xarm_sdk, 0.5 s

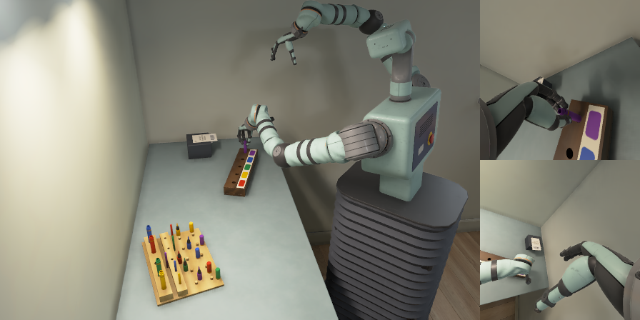R 490 20 496, 0 0 -100, 100 0 0, 81, tips 13 -10 103, 18 89 104, 3 90 105. L 665 36 91, 0 0 -100, -99 14 0, 12, tips 12 -27 105, 20 -52 106, 5 -52 106. Base. Camera -313 1270 934, 55 -66 -51, -78 -63 -2
right.set_servo_cartesian([490.0, 19.8, 495.7, 179.9, 0.0, 89.9])
right.set_gripper_position(850)
right.move_thumb(12.6, -10.3, 103.3)
right.move_index(17.8, 89.0, 104.3)
right.move_middle(3.4, 89.6, 105.3)
left.set_servo_cartesian([665.5, 35.6, 91.3, -179.9, 0.0, -98.1])
left.set_gripper_position(125)
left.move_thumb(12.2, -27.3, 104.9)
left.move_index(20.4, -51.5, 105.5)
left.move_middle(4.8, -52.0, 105.6)
base.move(0.0, 0.0, 0.0)

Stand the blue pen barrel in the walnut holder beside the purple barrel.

right.set_servo_cartesian([490.0, 19.5, 495.8, 179.9, 0.0, 89.9])
left.set_servo_cartesian([660.5, 66.2, 122.0, -180.0, 0.0, -95.1])
left.set_gripper_position(281)
left.move_thumb(12.2, -19.3, 104.9)
left.move_index(20.3, -58.5, 105.5)
left.move_middle(4.8, -59.0, 105.6)
